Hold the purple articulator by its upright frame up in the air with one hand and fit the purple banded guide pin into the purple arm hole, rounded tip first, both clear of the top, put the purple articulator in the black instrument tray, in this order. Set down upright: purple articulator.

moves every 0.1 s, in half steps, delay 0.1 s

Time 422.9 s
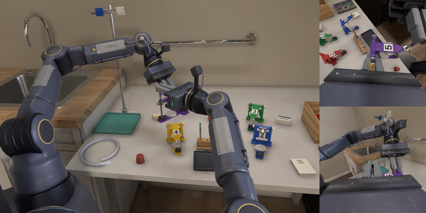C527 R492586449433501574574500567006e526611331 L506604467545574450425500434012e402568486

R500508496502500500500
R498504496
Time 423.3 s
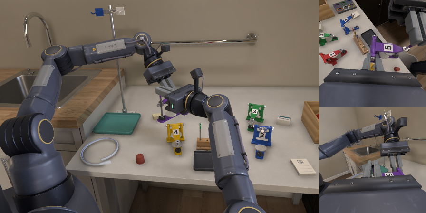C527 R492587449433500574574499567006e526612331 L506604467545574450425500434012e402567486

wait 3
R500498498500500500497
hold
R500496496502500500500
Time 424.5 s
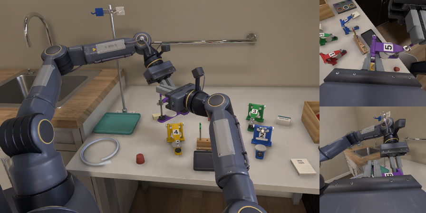C527 R492586449433499574574501567006e526612331 L506604467545574450425500434012e402567485

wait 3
R500498496502500498509
hold
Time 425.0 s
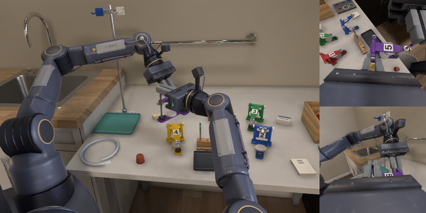C527 R492586449433499574574502567006e526612331 L506604467545574450425500434012e402567486

R497498494502500498500
hold
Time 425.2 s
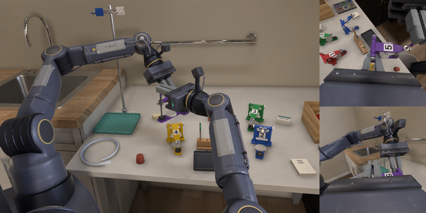C527 R492586449433499574574501567006e526612331 L506604467545574450425500434012e402567486

R498500496502500500509
R500502496502500500509
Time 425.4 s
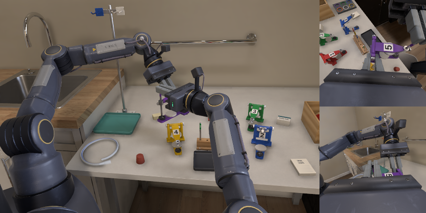C527 R492586449433500574574500567006e526612331 L506604467545574450425500434012e402567486

R500504496
R500504496500500498509
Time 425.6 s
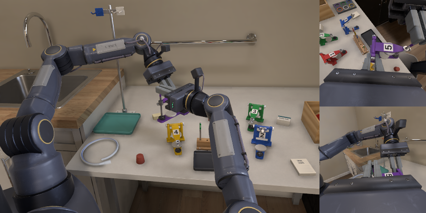C527 R492587449433499574574499567006e526612331 L506604467545574450425500434012e402567486

hold
R500500496
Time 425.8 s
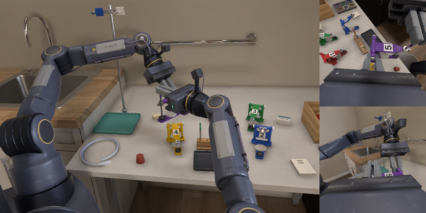C527 R492587449433499574574499567006e526613331 L506604467545574450425500434012e402567486

hold
hold
R500498496500500500508
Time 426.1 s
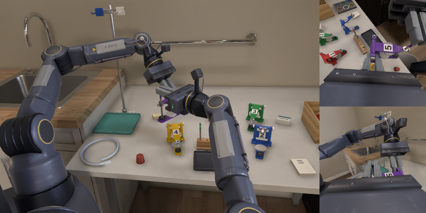C527 R492587449433500574574499567006e526612331 L506604467545574450425500433012e402567485

hold
R500496498500500502500
R500494498498500504500
R502492498496500504500
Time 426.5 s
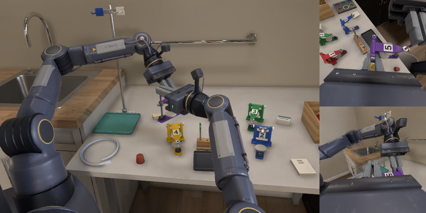C527 R492587449433499574574499567006e526612331 L506604467545574450425500433012e402567485

R502492498
hold
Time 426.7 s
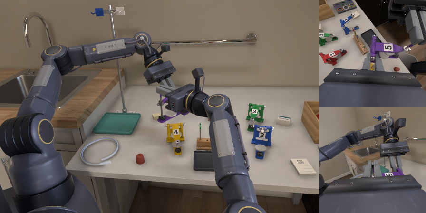C527 R492586449433499574574502567006e526612331 L506604467545574450425500433012e402567485

hold
hold
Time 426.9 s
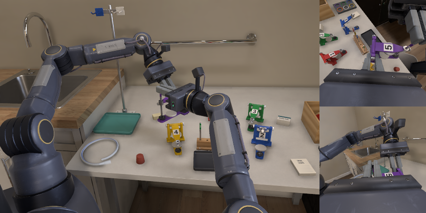C527 R492586449433499574574502567006e526611331 L506604467545574450425500434012e402567485

R500498496500500500516
hold
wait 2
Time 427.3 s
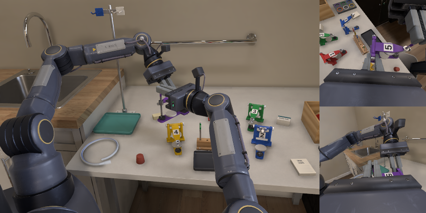C527 R492586449433499574574502567006e526611331 L506604467545574450425500433012e402567486

hold
hold
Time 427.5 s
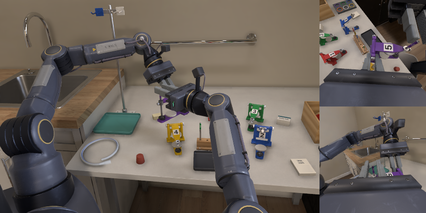C527 R492586449433499574574502567022e526611331 L506604467545574450425500434012e402567486

R500498496
R503498492
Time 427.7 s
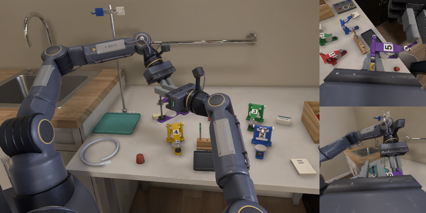C527 R492586449433499574574502567022e526611331 L506604467545574450425500434012e402568486

R512498482
R523498471
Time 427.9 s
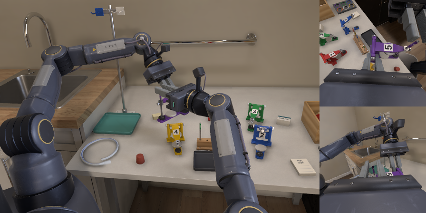C527 R493586448433499574574502567022e526611331 L506604467545574450425500434012e402568486

R528498465e501512476
R530498462
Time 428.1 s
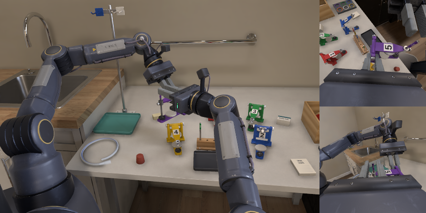C527 R496586445433499574574502567022e527612328 L506604467545574450425500434012e402568486

R523500471
R510498485
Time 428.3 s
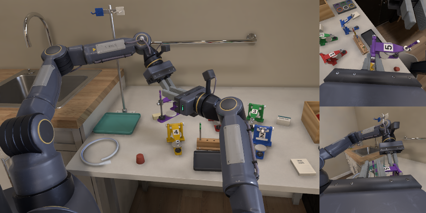C527 R498586442433499574574502567022e527613325 L506604467545574450425500434012e402567486

hold
hold
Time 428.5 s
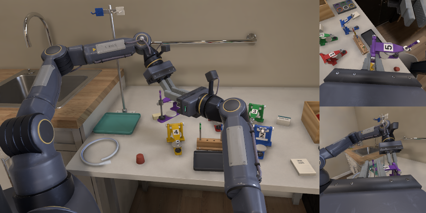C527 R500586440433499574574502567022e527613324 L506604467545574450425500434012e402567486

hold
R516500480498504498500 L501498494500496500500
R533500458496508496500 L503498490500490500500
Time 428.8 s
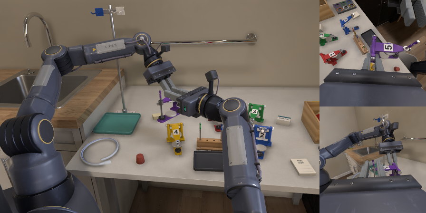C527 R500586441433499574574502567022e527613324 L506604467545574450425500434012e402567486

R547500434493512495500 L504500485500486500500
R551498422493514493500 L506502483498482500500
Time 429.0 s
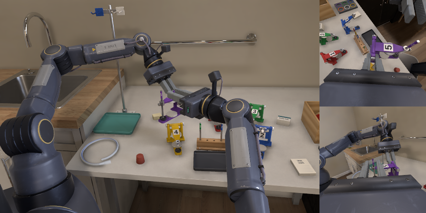C527 R503586437435501576576502565022e527612319 L507605466546574451427500431012e402567485

R554498411493514493500 L510502481498478500500
R555496405491516493500e489486407 L514504478500474500500
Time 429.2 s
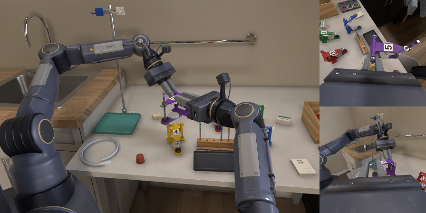C527 R509586429440505580580502560022e528610310 L508605465549574454432500427012e400565485

R555496401491518491500 L515504476500470500500
R553498403491516491500 L515506474500466500500
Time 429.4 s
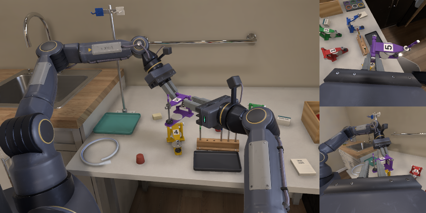C527 R514586421443508582582502557022e526608299 L509606463552574458437500422012e399562483

R555496401491516491500 L515506472500464500500
R555498401491516493500 L515506472500464498500
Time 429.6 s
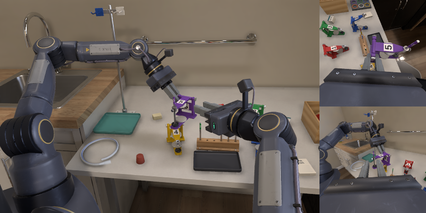C527 R521586408451514586587500550022e524606289 L511607460558574467450500413012e399558481

R555498403491516493500e468486429 L515506472500464498500
R555496403491516491500 L515508472500462500500
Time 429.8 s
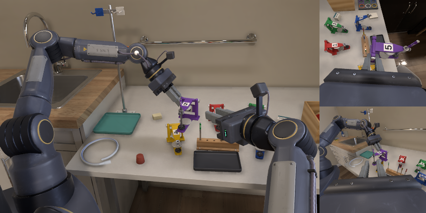C527 R527586398456518588590499544022e520603280 L513608457562574475462500407012e399552478

R550496410491514491500 L515506472498462500500
R543498420493514493500 L513506472498462500500
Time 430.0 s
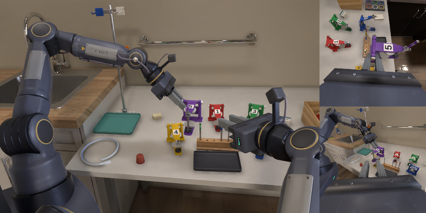C527 R533586387463522590592498539022e517602272 L515609454565574484476501403012e402544472

R537498435493512495500 L513508474500462500500
R526498451496508496500 L513506474500462500500
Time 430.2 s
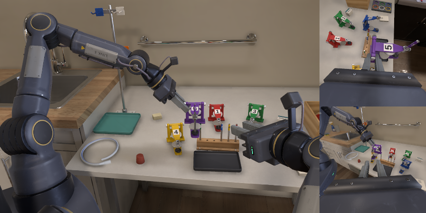C527 R538586378468526591594497534022e513600267 L517610451566574493490500401012e406536466

R513498474 L513506474498462500500
L511506473498462498500
